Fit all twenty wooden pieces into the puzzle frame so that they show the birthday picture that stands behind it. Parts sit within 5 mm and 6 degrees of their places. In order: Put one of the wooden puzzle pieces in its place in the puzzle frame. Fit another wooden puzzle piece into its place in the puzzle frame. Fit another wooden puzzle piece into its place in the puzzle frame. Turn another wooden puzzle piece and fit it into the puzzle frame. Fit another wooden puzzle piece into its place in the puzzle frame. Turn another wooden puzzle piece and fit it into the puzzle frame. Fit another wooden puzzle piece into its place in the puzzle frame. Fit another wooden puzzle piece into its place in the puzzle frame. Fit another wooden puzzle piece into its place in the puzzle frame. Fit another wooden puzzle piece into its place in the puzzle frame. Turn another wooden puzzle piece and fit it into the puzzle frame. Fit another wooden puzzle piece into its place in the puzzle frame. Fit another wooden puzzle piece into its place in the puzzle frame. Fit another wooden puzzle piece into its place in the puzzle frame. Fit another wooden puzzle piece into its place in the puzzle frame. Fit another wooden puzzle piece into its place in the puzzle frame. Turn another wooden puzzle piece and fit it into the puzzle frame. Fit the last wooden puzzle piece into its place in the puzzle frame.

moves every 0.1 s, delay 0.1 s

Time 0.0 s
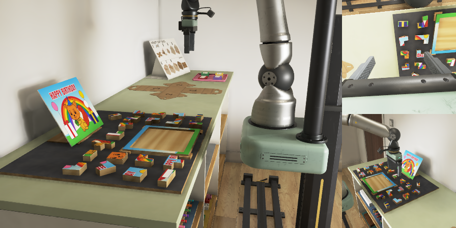C516 R522540630500600500479500402110e577459563

hold
R500503500
R500510500e500509500
R500518500e500518500
R500522500e500522500
R500522500e500521500
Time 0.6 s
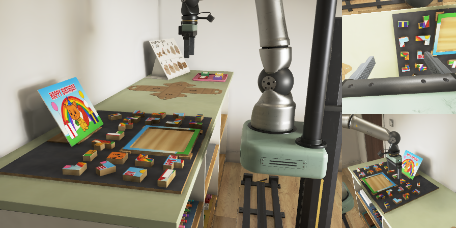C516 R522547630500600500479500402110e577466563

R500519500e500520500
R500511500e501516499
hold
hold
hold
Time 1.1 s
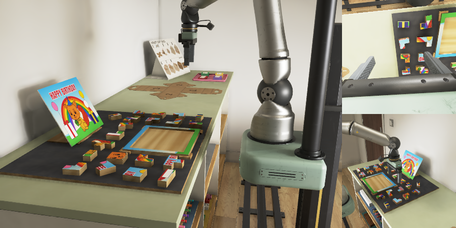C516 R522553630500600500479500402110e578472563

hold
R500501500
R501503500500500500460
R502508499500500500460
R504516497500501500471
R507527495500502500500
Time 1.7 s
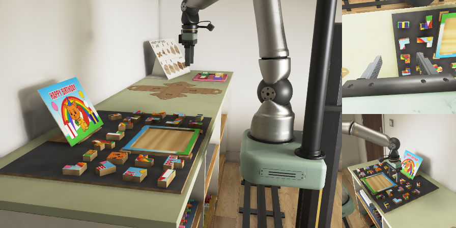C516 R522555630500600500478500402063e577472563

R509538492500503500500
R511545491500503500500
R512549491500503500500
R513551490500503500500
R512550490500503500500
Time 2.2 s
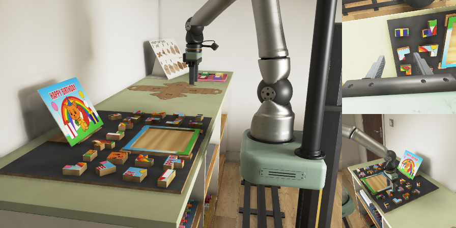C516 R528578626500600500473500404063e575473565

R511549491500503500500
R510544493500503500500
R507535495
R504524496
R502513498
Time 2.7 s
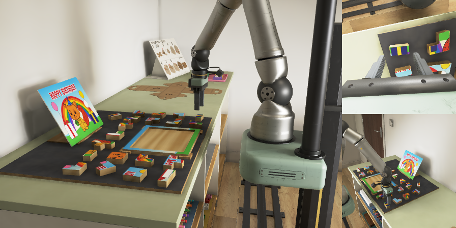C516 R533602622500600500469500405063e567476572

R501505499
hold
R500500500500501500500
hold
hold
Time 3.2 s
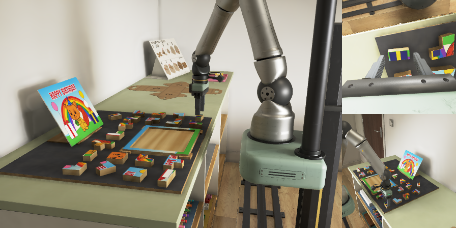C516 R533604621500600500468500405063e566476573

R499506501500498500500
R499512501500497500500
R499513501500498500500
R500511500
hold
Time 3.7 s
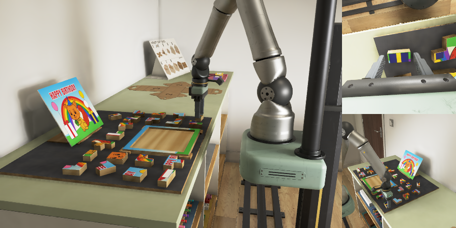C516 R533608622500600500471500404063e563478576

R500502500
hold
R500500500500500500478
hold
hold
hold
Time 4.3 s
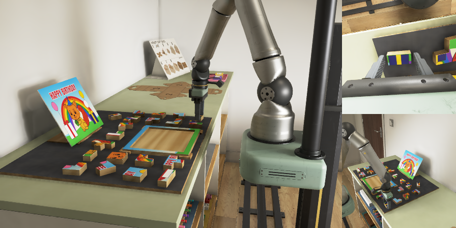C516 R533610622500600500471500404063e563478577

hold
hold
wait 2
R500493500
R500485499
R498479494
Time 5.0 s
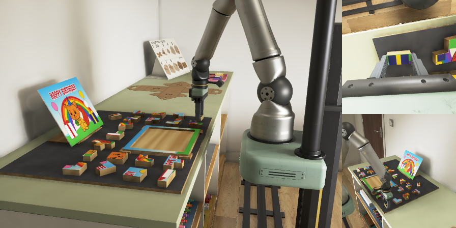C516 R533607622500600500471500404050e565477574

R496479487500499500500
R494483474
R491490463500498500500
R489495453500498500500
R488499447499498500500
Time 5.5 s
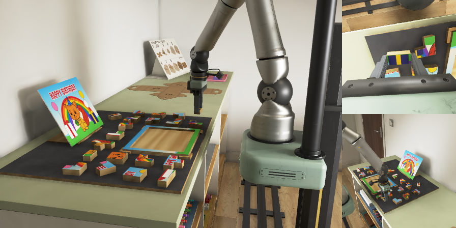C516 R530599608500600500473500404050e573473563

R487501444499498500500
R486502444500497500500
R487505447500497500500
R489508452499498500500
R491510464
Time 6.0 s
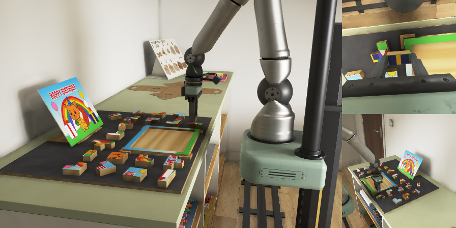C516 R523600578500600501477501403050e575472555

R494510476499499500500
R497508488
R499506496
hold
R500501500
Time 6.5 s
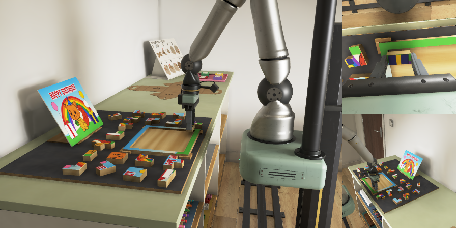C516 R521605569500600500478500402050e571472555

hold
hold
R499502500
R499504499
R500505500
R501506500
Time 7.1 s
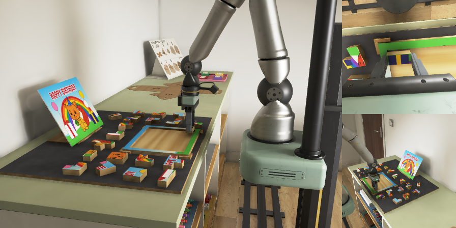C516 R520606569500600500478500402050e570473556

R501505501
R501504501
hold
R501501500
hold
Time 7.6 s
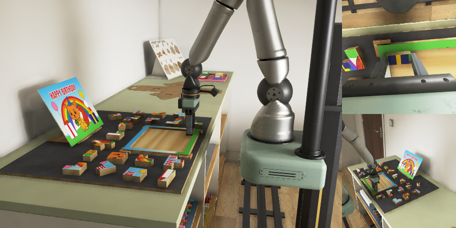C516 R521608569500600500478500402050e568473556

hold
R500500500500500500510
R500500500500500500506
hold
hold
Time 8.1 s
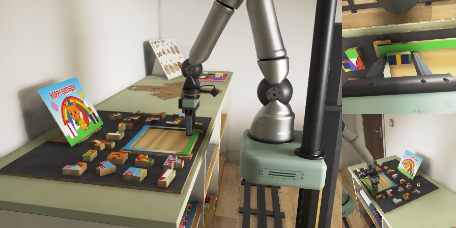C516 R521608569500600500478500402056e568473556

R500499500
R500495500
R499489500500501500500
R493485499500505500500
R485484498500509500500
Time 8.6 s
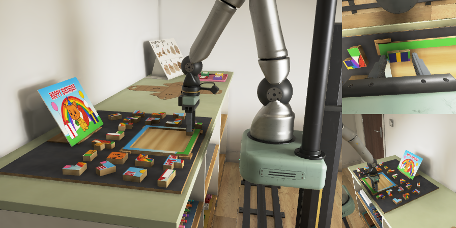C516 R520604569500600500475500403056e572472555

R472488496500517500500
R460493493500526500507
R448497491500533500500
R442499491500537500500
R440500491500539500500
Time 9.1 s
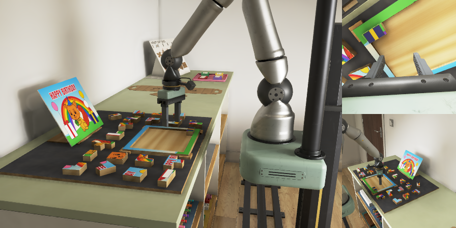C516 R497600566500600500431500428063e558476555

R440501490500539500500
R440501490500539501500
R441501490500539501500
R444503491500537501500
R449506492501533500500
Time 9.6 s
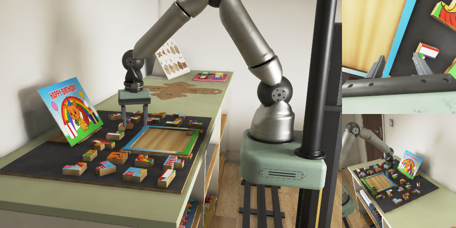C516 R464601560500600500400500493063e536488549

R460507494500526500500
R473507496500517501500
R487505499500509501500
R496504499500503501500
hold
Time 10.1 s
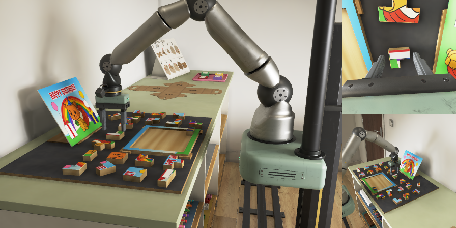C516 R451604558500600500402500522063e526496546

R500500500
hold
hold
R500506501
R500512501
R501514500
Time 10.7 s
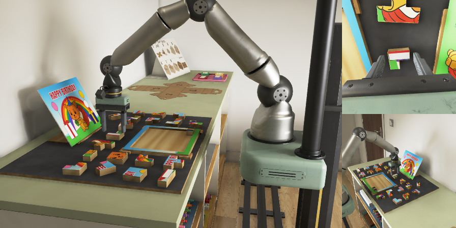C516 R451607558500600500402500521063e525497546

R501511500
R500506500
R500502500
hold
R500500500500500500478
hold
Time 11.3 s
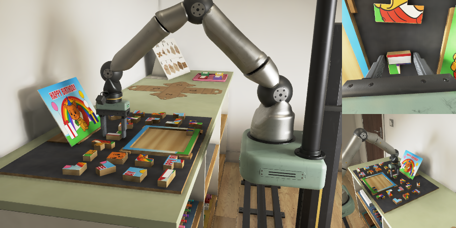C516 R451610558500600500402500521063e524498546

hold
hold
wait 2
R500493501
R501485500
R505479497
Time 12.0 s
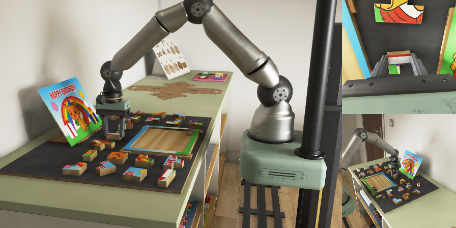C516 R451607558500600500402500521050e525496546

R511479494
R523483488
R533489483
R542495478
R547499476
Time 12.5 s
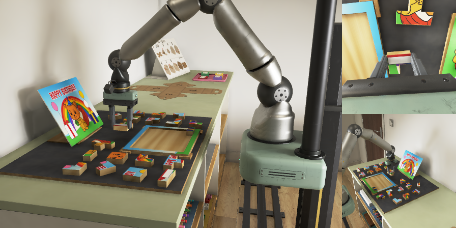C516 R463599552499600500402499521050e538486543

R549499475
R549499475
R549501474
R549502475
R546504477
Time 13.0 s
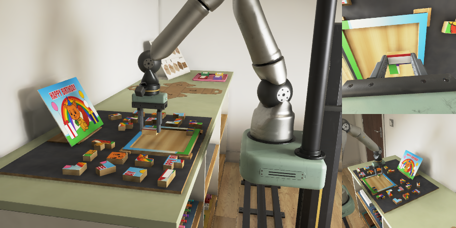C516 R490599538499600500402499521050e557477540

R542507478
R532510483
R521510489
R511509494
R504506498
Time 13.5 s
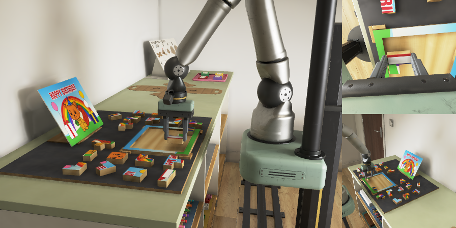C516 R508603529500600500402500521050e564475539

R500503500
hold
hold
hold
R500502500
R500505500
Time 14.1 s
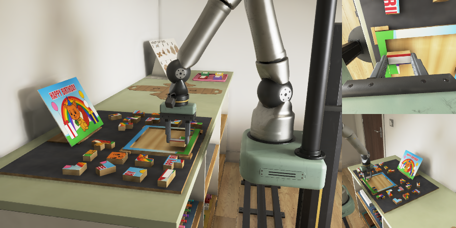C516 R508605529500600500402500521050e563475539

R500506500
R500505500
R501505500
R501505500
hold
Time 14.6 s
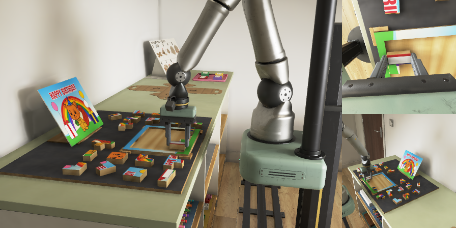C516 R509608529500600500402500521050e561476538

hold
R500500500500500500510
R500500500500500500506
hold
hold
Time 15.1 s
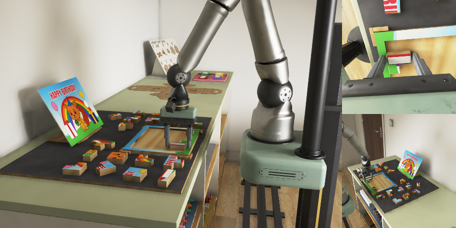C516 R509608529500600500402500521056e561476538

R500499500
R500494500
R499489500
R494485498
R486484496
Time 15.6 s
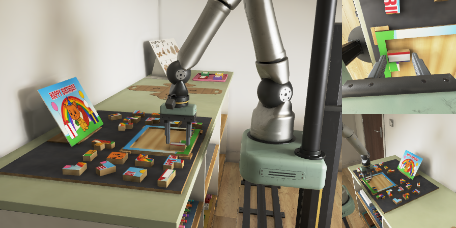C516 R508604529500600500402500521056e564475539

R473488493
R460493490500500500481
R449497488
R443499486
R440501485
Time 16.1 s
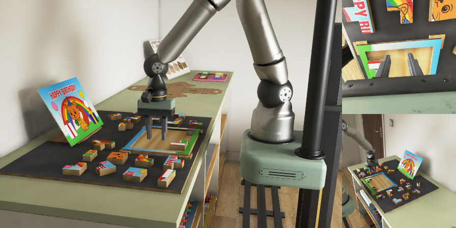C516 R485600523500600500402500521037e551480534

R441501486
R441500486
R441501485
R444504486
R449506488
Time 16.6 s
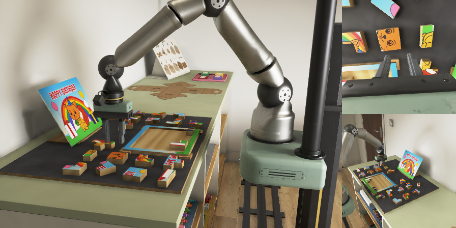C516 R453601515501600500402501521037e529496527

R461506490
R474506493
R487505497
R495504499
hold
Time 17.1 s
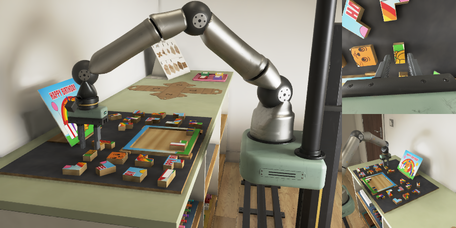C516 R440604512500600500402500521037e520506525

R500501500
hold
R500500500
R500501500
R500506500
R500512501
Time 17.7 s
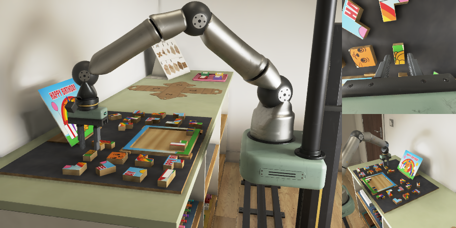C516 R440605512500600500402500521037e520506525

R500513501e495505503
R500511500
R500506500
hold
hold
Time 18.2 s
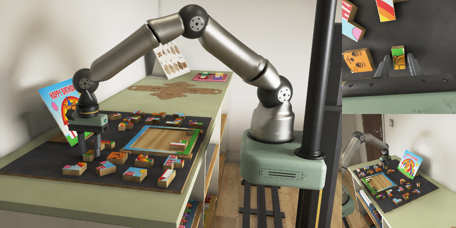C516 R440609512500600500402500521037e518508526

R500500500500500500478
hold
hold
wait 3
R500492500
R501485501
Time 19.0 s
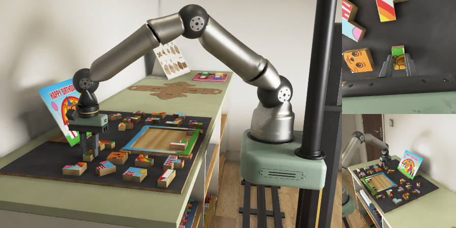C516 R440609512500600500402500521024e519508526

R506479503
R513479505
R525483510
R537489516
R547495520
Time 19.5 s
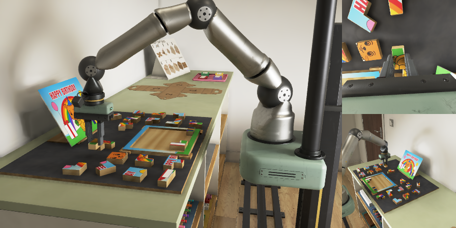C516 R448600515500600500402500521024e529496529

R552498522
R554500524
R555500524
R555500523
R554500523
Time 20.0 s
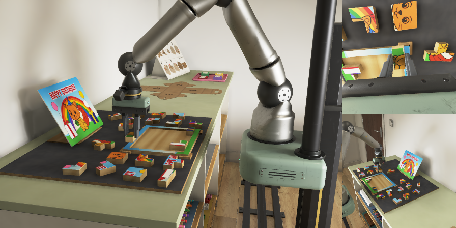C516 R477599528499600500402499521024e549481537

R554500524
R554501523
R552502522
R546504520
R535506515
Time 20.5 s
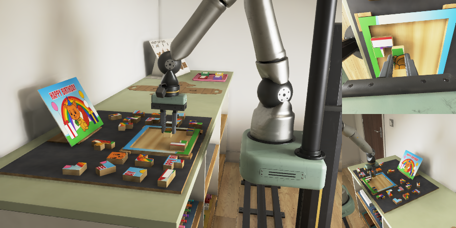C516 R506599541499600500402499521024e568473545

R524507510
R512505505
R504503502
R500502500
hold
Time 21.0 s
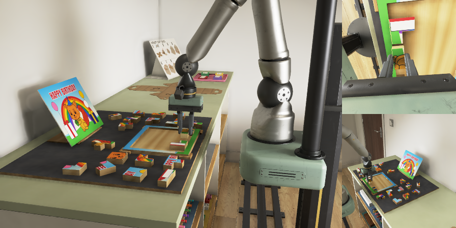C516 R515602544500600500402500521024e571472546

hold
R500501500
R500503500
R500505500
R500506500
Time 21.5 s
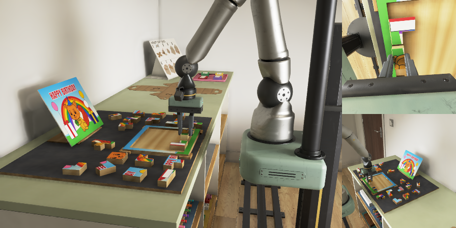C516 R515604544500600500402500521024e570473546

R499506500
R500506499
R500506499
R500505499
R501505500
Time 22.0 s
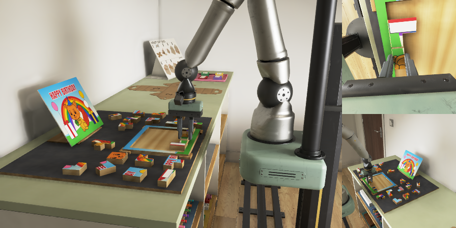C516 R515607544500600500402500521024e566474545

R502504500
R501503500
hold
hold
R500500500500500500510
R500500500500500500506
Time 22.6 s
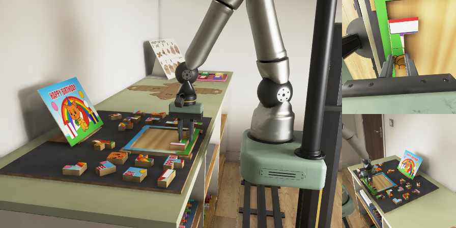C516 R515608544500600500402500521024e565474544

hold
hold
R500499500
R500494500
R499489500
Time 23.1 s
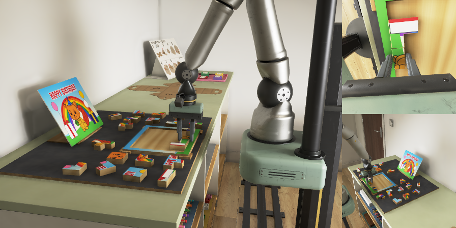C516 R515607544500600500402500521030e567473545

R496485504500501500500
R490484510500503500500
R481488520500505500500
R473493529500507500507
R466497537500509499500
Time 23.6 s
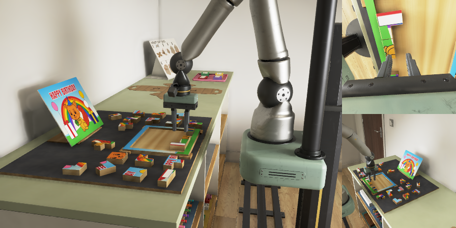C516 R508600552500600500404500528037e567473547

R462499542500510500500
R460500544500510500500
R460500544500510500500
R459501544501510500500
R460500543501510501500
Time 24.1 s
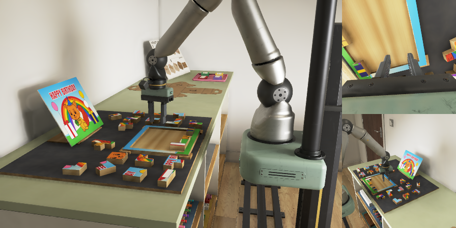C516 R486600576501600500411501546037e547481551

R460500543500511501500
R460500544500511500500
R460501544501510500500
R460500542501510501500
R460500543500510501500
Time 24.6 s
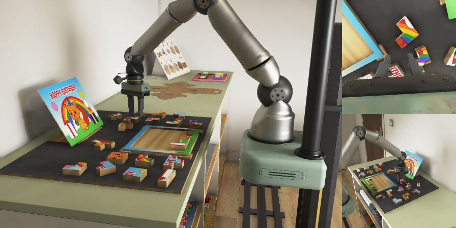C516 R464600600501600500422500563037e529494559

R460502543500510501500
R462504541500510501500
R466505537501509500500
R474506528501507500500
R482506518500504501500
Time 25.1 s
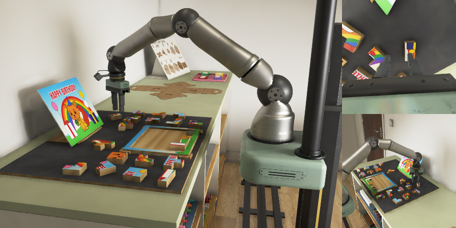C516 R445602620501600500434501575037e514513572

R491505510500502501500
R497504504
hold
R499500499
hold
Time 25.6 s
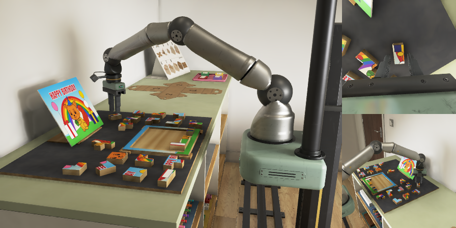C516 R442604623500600500436500577037e513517574

hold
R501506500500501500500
R502513501
R501514501
R500511500
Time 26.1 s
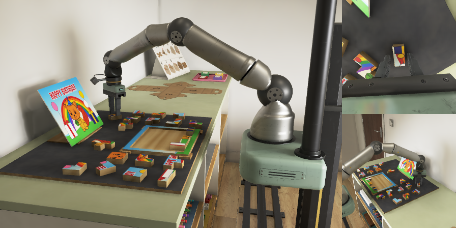C516 R442608623500600500436500577037e512518574

R500506500
R500502500
hold
R500500500500500500478
hold
hold
